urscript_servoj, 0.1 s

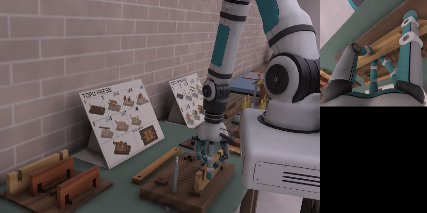R joints 54 28 142 -9 11 -30, 237 -253 95, -3 -1 -100, 96 -26 -3, 17, tips 0 -19 146, 96 -31 143, 9 13 145, -9 13 146, -96 -31 143. Torso joints 777. Base. Camera 216 804 563, 18 -95 -26, -98 -21 7
servoj([0.9370, 0.4890, 2.4710, -0.1543, 0.1954, -0.5182])
rq_move(227)
set_thumb([0.000, -0.019, 0.146])
set_index([0.096, -0.031, 0.143])
set_middle([0.009, 0.013, 0.145])
set_ring([-0.009, 0.013, 0.146])
set_little([-0.096, -0.031, 0.143])
set_torso([0.777])
set_base([0.000, 0.000, 0.0000])

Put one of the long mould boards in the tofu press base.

servoj([0.9376, 0.4862, 2.4723, -0.1528, 0.1963, -0.5202])
rq_move(216)
set_thumb([0.000, -0.021, 0.145])
set_index([0.101, -0.033, 0.139])
set_middle([0.012, 0.016, 0.145])
set_ring([-0.011, 0.016, 0.145])
set_little([-0.101, -0.033, 0.139])
